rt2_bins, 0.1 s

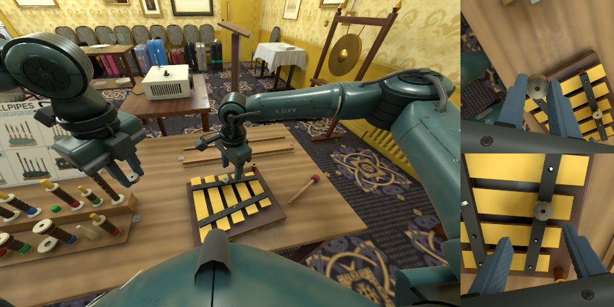R 430 -34 128, 0 2 -100, 85 52 1, 55. L 332 188 243, 0 1 -100, 87 -49 0, 22. Base. Camera 112 -6 502, 73 -6 -69, -8 -100 0

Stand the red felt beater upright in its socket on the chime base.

0 128 110 128 133 130 112 116 128 111 118 128 128 128 255 128 128 128
